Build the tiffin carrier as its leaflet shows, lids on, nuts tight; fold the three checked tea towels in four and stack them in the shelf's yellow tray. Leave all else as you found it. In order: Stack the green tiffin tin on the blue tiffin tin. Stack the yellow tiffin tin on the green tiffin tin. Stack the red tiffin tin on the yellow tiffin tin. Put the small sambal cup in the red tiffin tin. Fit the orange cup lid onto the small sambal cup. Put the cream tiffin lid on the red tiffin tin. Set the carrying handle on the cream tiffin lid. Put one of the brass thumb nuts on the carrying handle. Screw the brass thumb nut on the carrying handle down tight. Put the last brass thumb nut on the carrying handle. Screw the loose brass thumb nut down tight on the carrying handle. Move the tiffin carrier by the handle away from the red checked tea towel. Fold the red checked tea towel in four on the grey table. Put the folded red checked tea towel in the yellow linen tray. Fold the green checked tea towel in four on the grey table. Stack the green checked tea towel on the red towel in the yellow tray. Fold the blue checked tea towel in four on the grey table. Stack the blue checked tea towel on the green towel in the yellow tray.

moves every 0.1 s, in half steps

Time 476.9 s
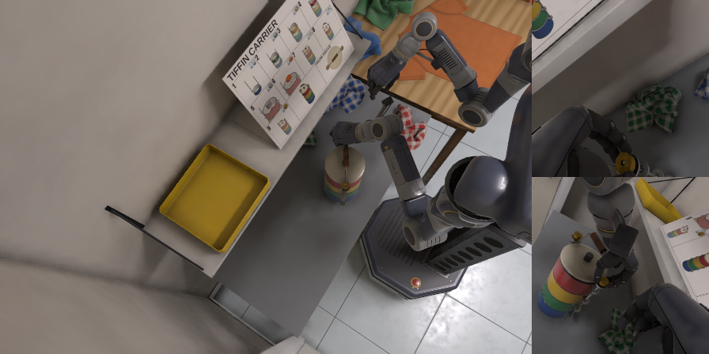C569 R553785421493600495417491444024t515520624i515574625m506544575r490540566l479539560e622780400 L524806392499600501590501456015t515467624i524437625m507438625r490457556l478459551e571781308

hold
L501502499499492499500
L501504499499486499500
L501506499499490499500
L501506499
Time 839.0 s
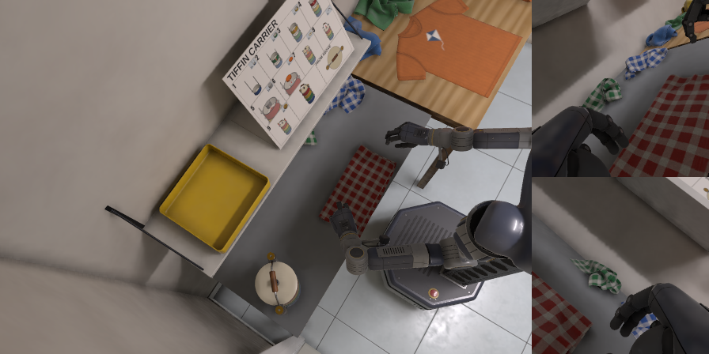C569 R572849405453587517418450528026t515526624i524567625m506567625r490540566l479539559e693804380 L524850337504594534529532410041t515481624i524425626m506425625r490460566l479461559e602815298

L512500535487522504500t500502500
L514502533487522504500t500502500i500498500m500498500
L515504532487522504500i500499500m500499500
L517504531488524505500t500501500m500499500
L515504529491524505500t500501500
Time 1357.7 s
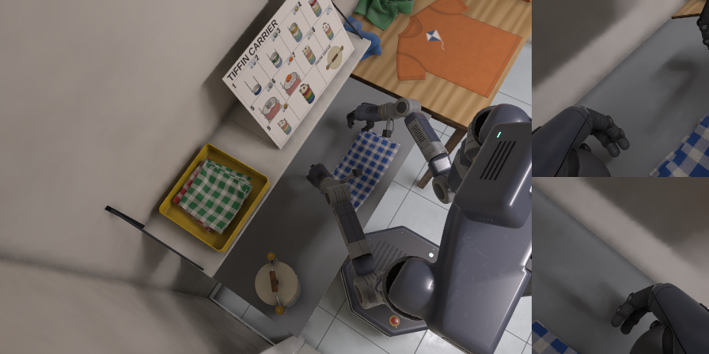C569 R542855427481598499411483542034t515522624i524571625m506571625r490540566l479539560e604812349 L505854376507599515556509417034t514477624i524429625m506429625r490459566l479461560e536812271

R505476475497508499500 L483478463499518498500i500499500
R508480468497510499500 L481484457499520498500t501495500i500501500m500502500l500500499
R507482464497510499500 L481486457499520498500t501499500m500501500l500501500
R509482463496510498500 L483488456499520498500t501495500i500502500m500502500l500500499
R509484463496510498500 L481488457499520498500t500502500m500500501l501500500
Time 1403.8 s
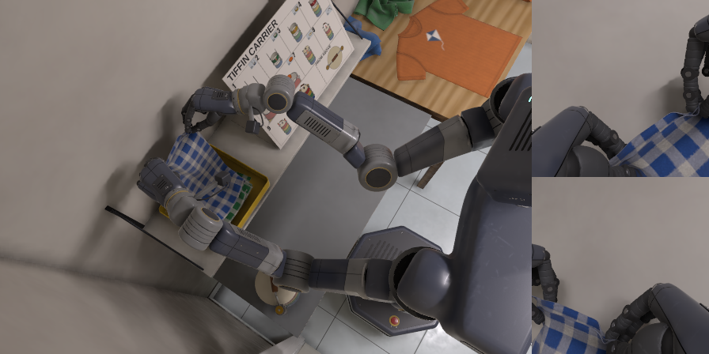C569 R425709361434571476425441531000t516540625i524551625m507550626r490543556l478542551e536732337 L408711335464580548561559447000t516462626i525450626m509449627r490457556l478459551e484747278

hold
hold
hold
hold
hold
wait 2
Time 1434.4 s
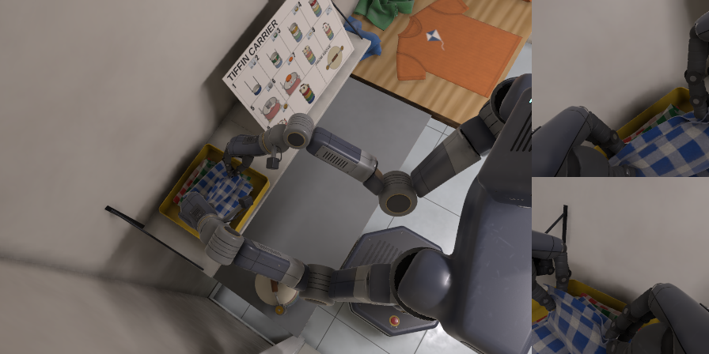C569 R442751347459585466411472536000t516541625i524551625m507551626r490543556l478542551e549750326 L422752324487595528572529437000t516462626i525450626m509449627r490457556l478459551e498764272

R496476508502500503500 L497476507504500502500
R496474508501500504500 L494474506502500503500
R494472509501500504500 L494472506502500503500
R492470510502500503500 L493470507503500505500
R492468510502500503500 L493470507
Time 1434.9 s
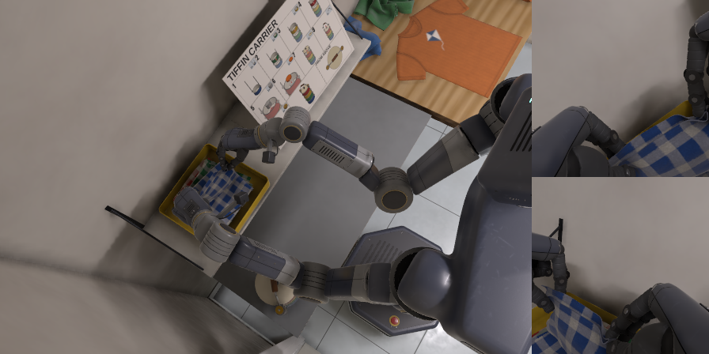C569 R439744349456584467412468536000t516541625i524551625m507551626r490543556l478542551e546746328 L420745326484594531571532438000t516462626i525450626m509449627r490457556l478459551e495761273

R492470510503500505500 L494470509502500503500
R492470510502500506500 L494470509502500503500
R492470510501500504500 L492470510503500505500
R491468511501500504500 L491472508503500505500
R491470511502500506500 L491472508505500504500
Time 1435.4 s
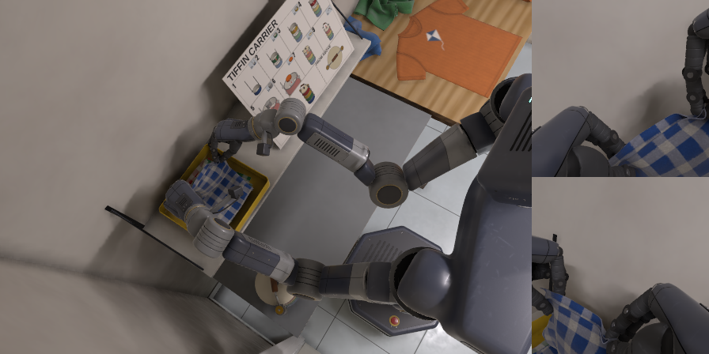C569 R435736352453582468413464535000t516540625i524551625m507551626r490543556l478542551e543742330 L416737328481592533570536439000t516462626i525450626m509449627r490457556l478459551e491757274

R489472509502500506500 L489472509505500504500
R488472510503500505500 L489472509503500505500
R489472512503500505500 L489470509503500505500
R489472512502500506500 L489472509503500505500
R489472512502500506500 L489472509504500507500
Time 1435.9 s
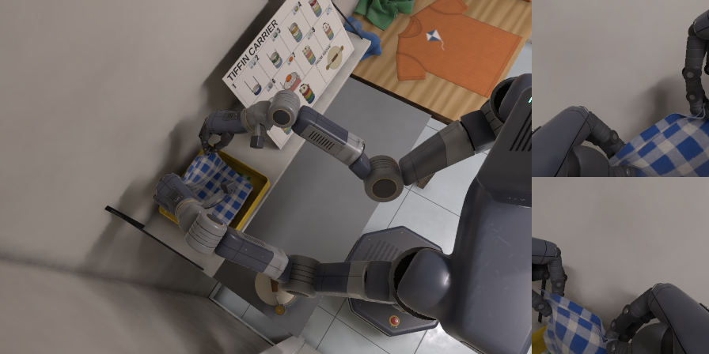C569 R431728355449581470415459534000t516540625i524551625m507551626r490543556l478542551e540738333 L412730331477590536569541440000t516462626i524450626m509449627r490457556l478459551e487753276

R489472512502502506500e488478508 L491472511503500505500
R489472512502502506500e490478507 L491472511503500505500
R489474512502500506500e489480512 L489474509505500504500
R489476512502500506500 L489476509505500504500
R491480511503500505500 L489480509503500505500
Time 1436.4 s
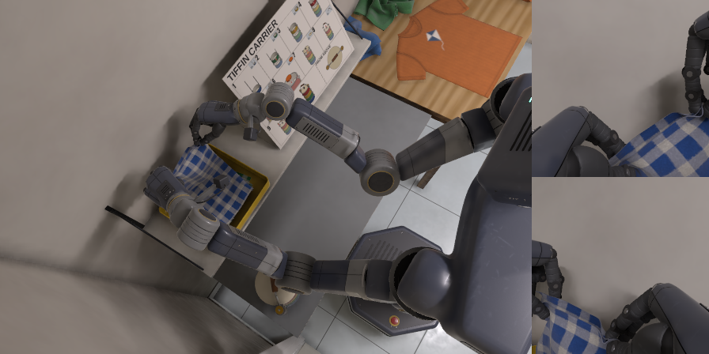C569 R426722358445578472418454534000t516540625i524551625m507551626r490543556l478542551e537732335 L408723334474588540567546442000t516462626i524450626m509449627r490457556l478459551e485749278

R491482511503500505500 L489482509503500505500
R491488511501500504500 L491484508
R491490511501500504500 L491490508502500503500
R492492510502500503500 L493492507503500505500
R494494509502500503500 L496494508
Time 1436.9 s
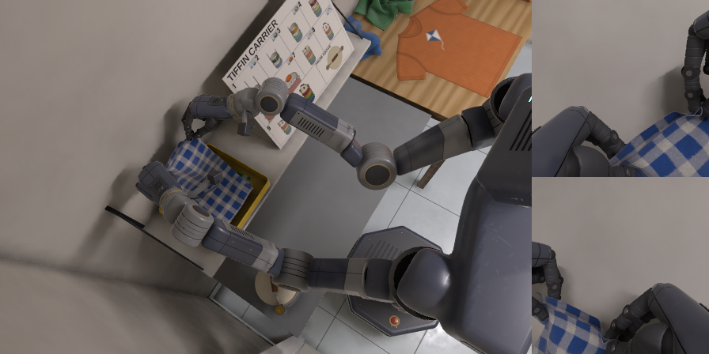C569 R422718361442577473419451533000t516540625i524551625m507551626r490543556l478542551e535730338 L404720336471586542565550443000t516462626i524450626m509449627r490457556l478459551e484746279

R496498508 L496498508
R497502507 L496502505501500502500
R499508503 L498508504
R501512502 L499512503
R502516503 L502514503
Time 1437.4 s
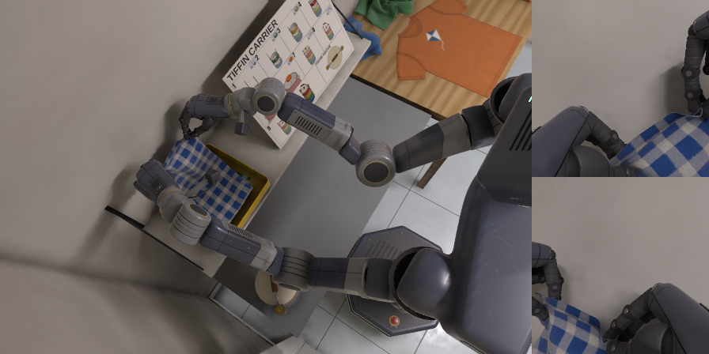C569 R420720362441577473420450532000t516540625i524551625m507551626r490543556l478542551e535730339 L402722338470585543565551443000t516462626i524450626m509449627r490457556l478459551e484747279

R504516502 L504514502499500498500
R506516501 L504516502
R506516501499500498500 L503516501
R504516499 L503516501497500499500
R504518499 L503516501
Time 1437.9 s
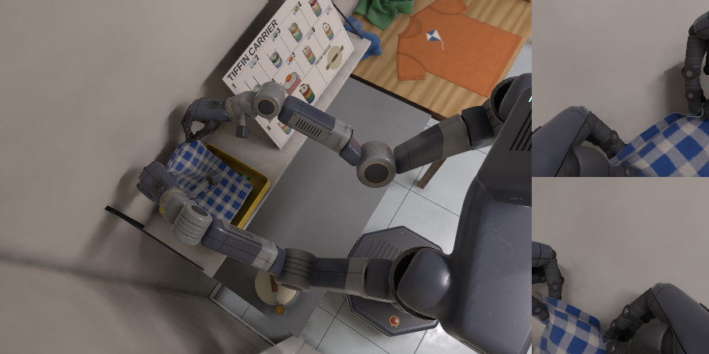C569 R420725362442577473419451533000t516540625i524551625m507551626r490543556l478542551e536732340 L402727338471586542565550443000t516462626i524450626m509449627r490457556l478459551e485749279

R504518499499500498500 L503516501499500498500
R506514501 L504514499
R506514501 L506516501499500498500
R506516501499500498500 L504516502
R506516501 L504514502
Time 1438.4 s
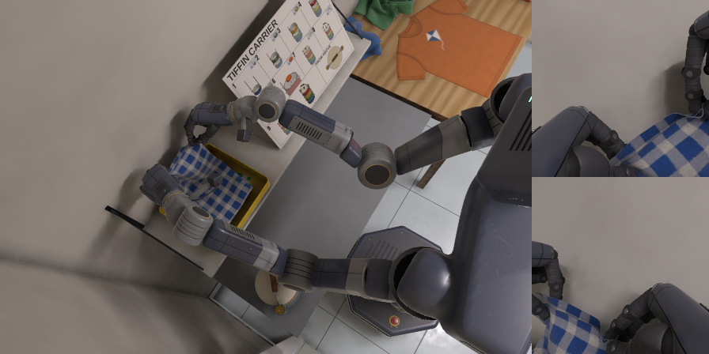C569 R420730362443577472419452533000t516540625i524551625m507551626r490543556l478542551e536734340 L402732338472587541566548442000t516462626i524450626m509449627r490457556l478459551e486751279

R506516501 L504514499499500498500e500504493
R504512499 L504512499
R504506499499500498500 L503508501
R504502499
hold
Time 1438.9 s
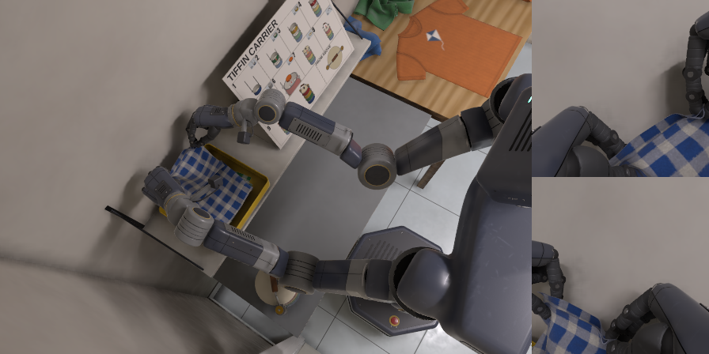C569 R420733362444578472418453534000t516540625i524551625m507551626r490543556l478542551e537736340 L402735338473587541567547442000t516462626i524450626m509449627r490457556l478459551e487752278

hold
L504498499
L504498499
R504494502501500502500 L504494499
R504490502 L504490499501500502500
R504486502502500503500 L503486501502500503500
R504482502502500506500 L503482501502500503500
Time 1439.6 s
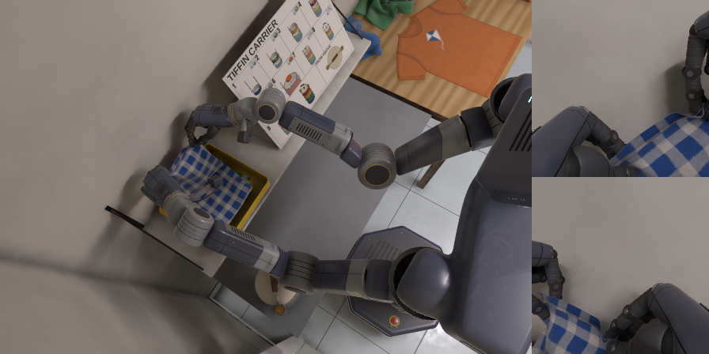C569 R420731362443577473419452533000t516540625i524551625m507551626r490543556l478542551e537735340 L402733338472587542566549443000t516462626i524450626m509449627r490457556l478459551e487752278

R502478503502500506500 L504478502503500505500
R501476504502500506500 L506474501504500507500
R501474504503500508500e496486501 L503472501504500507500
R502474503503500508500 L503472501504500507500
R501474502503500508500 L503474501506500506500
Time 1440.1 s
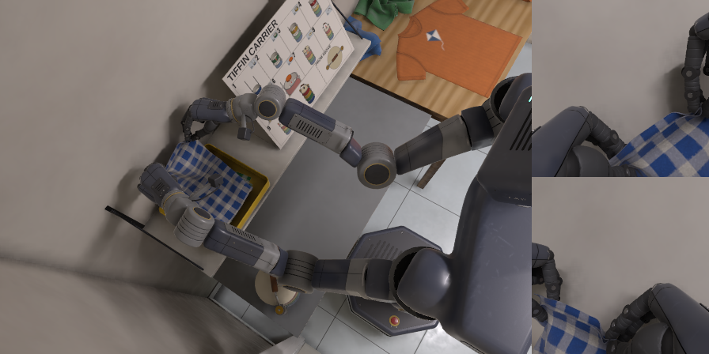C569 R419725363438574474422446532000t516540625i524551625m507551626r490543556l478542551e536733339 L401726338467583545563555445000t516462626i524450626m509449627r490457556l478459551e486750278

R501474502504500507500 L503474501506500506500
R501476504504500507500 L503476501504500507500
R501480504503500508500 L502480503504500507500
R501482504502500506500 L502482503505500504500
R502484506502500506500 L501484502505500504500
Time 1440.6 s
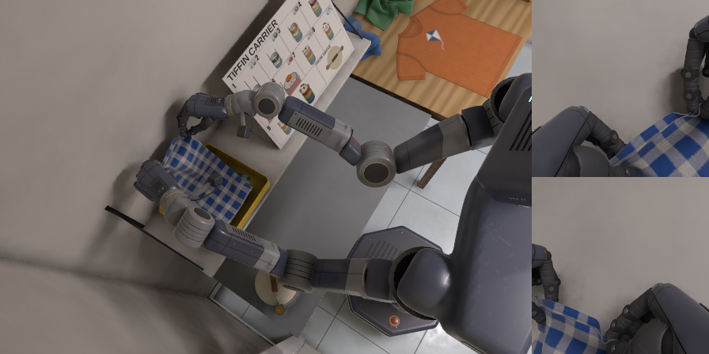C569 R418719364434571476426440530000t516540625i524551625m507551626r490543556l478542551e536732340 L401721339464579549561560448000t516462626i524450626m509449627r490457556l478459551e486750279

R501486504503500508500 L501486502504500507500
R501488504503500508500 L501486502504500507500
R501488504502500506500 L501486502504500507500
R501488504502500506500 L501486502504500507500
R501490504502500506500 L501492502505500504500
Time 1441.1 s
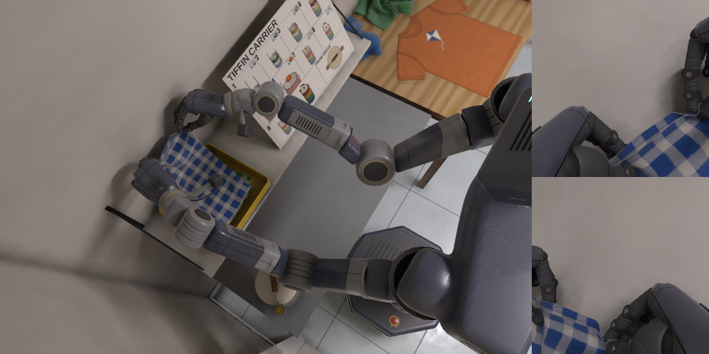C569 R416716365429567478429435529000t516540625i524551625m507551626r490543556l478542551e536732341 L400718339459575552557566450000t516462626i524450626m509449627r490457556l478459551e486750279

R501496504503500505500 L501496502504500502500
R502502503502502503500 L501502502501500502500
R501506502 L502506503501500502500
R503508501499500503500 L504510502
R504512502 L503512501
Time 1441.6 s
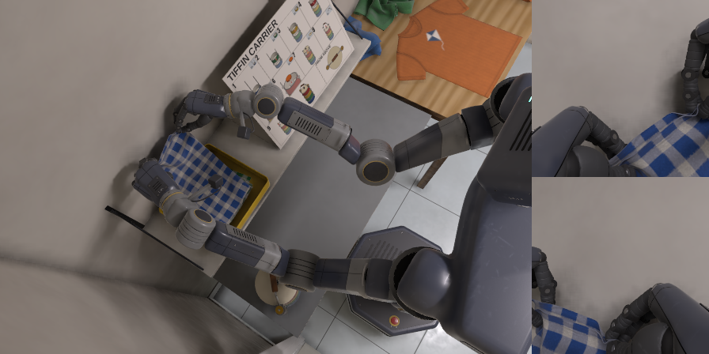C569 R415718366427565479431433528000t516540625i524551625m507551626r490543556l478542551e536733342 L399720340459574553556567451000t516462626i524450626m509449627r490457556l478459551e487752279

R504514502 L503512501
R504514502 L503512501
R504514502 L504512502
R504512502 L504514502
R506512501 L504514499
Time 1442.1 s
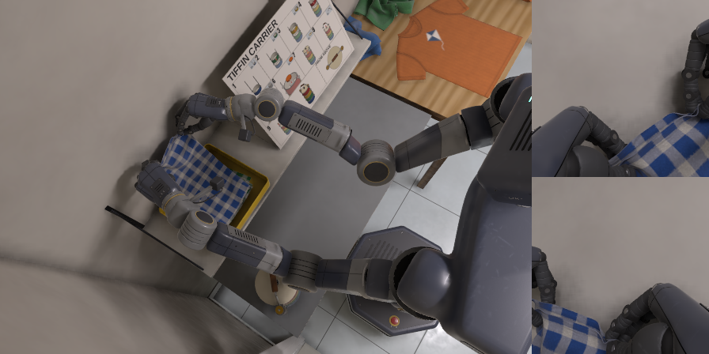C569 R415722366427565479431433528000t516540625i524551625m507551626r490543556l478542551e537736342 L399724340459574553556567451000t516462626i524450626m509449627r490457556l478459551e489754279

R504514499 L504512499
R504514499 L504512499
R506514501 L504514499
R506512501 L503514501
R504512502 L503512501
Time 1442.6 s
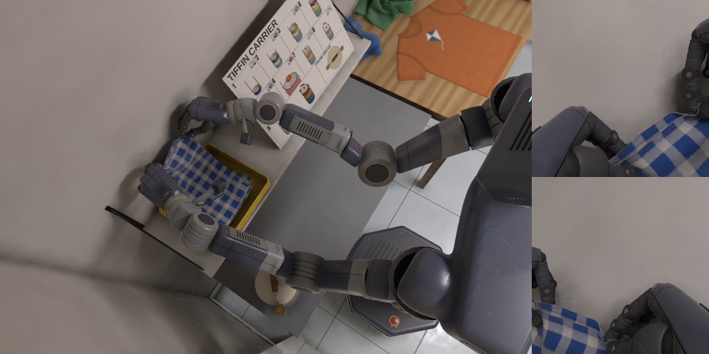C569 R415726366427565479431433528000t516540625i524551625m507551626r490543556l478542551e538738342 L399728340459574553556567451000t516462626i524450626m509449627r490457556l478459551e491756278

R504512502 L506510501
R506510501 L506508501
hold
R504500499 L504500499
R504498499
hold
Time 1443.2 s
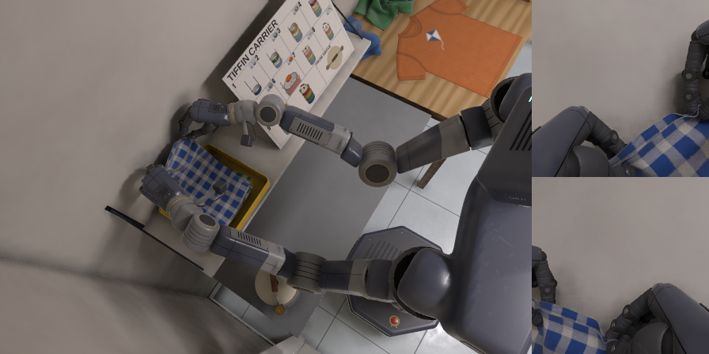C569 R415728366427565479431433528000t516540625i524551625m507551626r490543556l478542551e538739343 L399730340459574553556567451000t516462626i524450626m509449627r490457556l478459551e492757278

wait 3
R506496501
hold
hold
R504498499
hold
L503500501
R506502501499500498500 L504502499
R507506500 L506506501
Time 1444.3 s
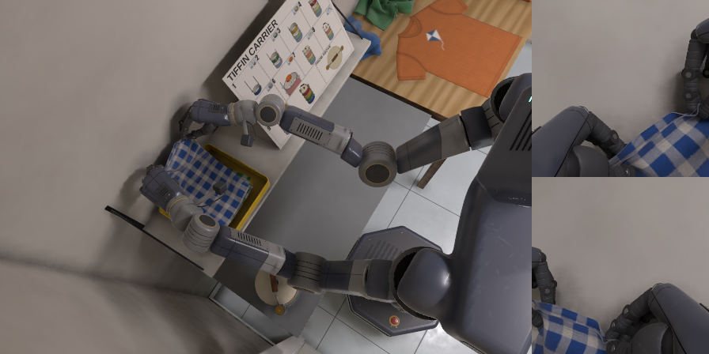C569 R415729366428566478431434529000t516540625i524551625m507551626r490543556l478542551e538739342 L399731340459574553556567451000t516462626i524450626m509449627r490457556l478459551e492757278

R507510500501500497500 L506508501497500499500
R506510498501500497500 L506510501496500498500
R506510498498500497500 L504510499
R508512497498500497500 L506510498498500497500
R511510498499500496500 L508510497498500497500
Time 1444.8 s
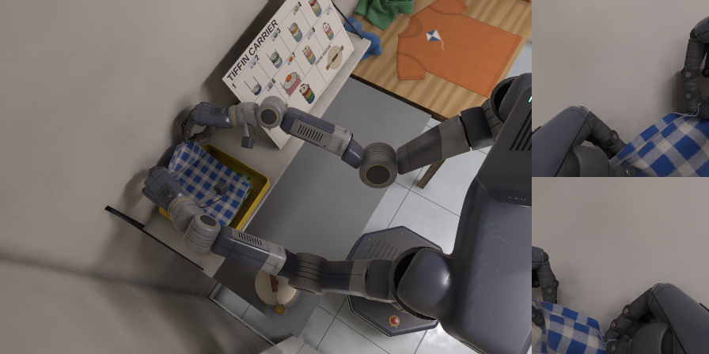C569 R416732365430568478429436529000t516540625i524551625m507551626r490543556l478542551e539740342 L399734340460576552558564450000t516462626i524450626m509449627r490457556l478459551e492758278

R512510497499500496500 L509508496496500498500
R513510494498500497500 L511508495495500496500
R514510493497500495500 L512508497497500495500
R516508495498500494500 L514508496497500495500
R516508495498500494500 L513508494495500496500
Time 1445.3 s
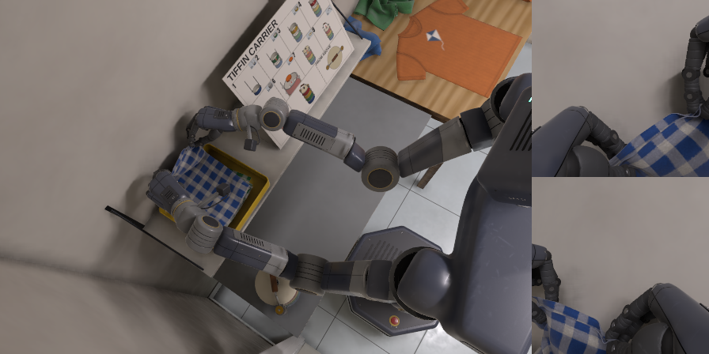C569 R419736363433571477426440530000t516540625i524551625m507551626r490543556l478542551e540742340 L402737338463579549560560448000t516462626i524450626m509449627r490457556l478459551e493759277

R514508493498500494500 L513508494495500496500
R514508493498500494500e500496488 L514508496496500493500
R517508493496500493500 L514508496496500493500
R517506493497500495500 L514506493495500496500
R516508492498500494500 L514508493495500496500
